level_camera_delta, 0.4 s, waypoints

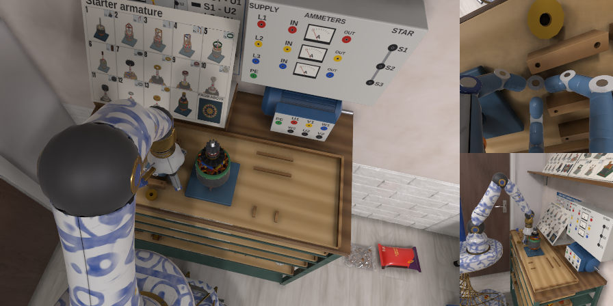R -133 775 355, 0 100 -1, -46 1 89, 25, tips 0 -23 132, 17 10 132, -17 10 132. Base. Camera 797, 4 87 48, 100 -4 0

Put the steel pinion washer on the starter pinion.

R500514499500499501501t500501501i501501501m499501501 B500500500
